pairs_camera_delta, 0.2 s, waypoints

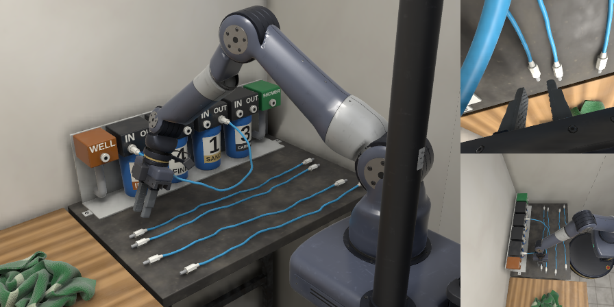R -215 137 1324, -29 94 17, 61 32 -73, 29. Base. Camera 1557, -4 -90 -43

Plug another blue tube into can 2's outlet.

position x=-1 y=+16 z=+6 rotation rx=+0.0 ry=+0.1 rz=+0.0 | base forward=+0 left=+0 turn_left=+0.0
